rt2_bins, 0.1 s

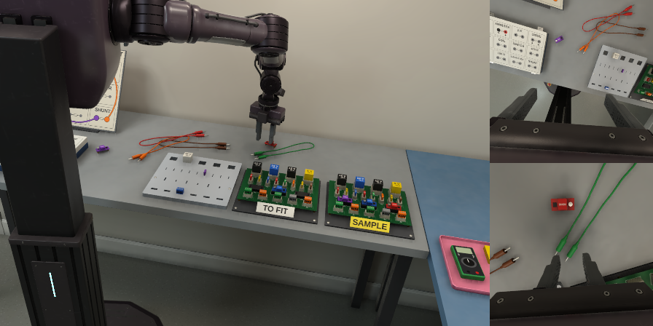R 427 -536 63, 0 0 -100, -43 -90 0, 36. L 304 -52 415, 0 0 -100, 0 -100 0, 110. Base. Camera -982 -421 824, 85 -3 -52, 0 -100 6

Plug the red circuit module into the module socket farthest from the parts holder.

0 133 126 127 128 129 152 172 128 128 128 128 128 128 0 128 128 128
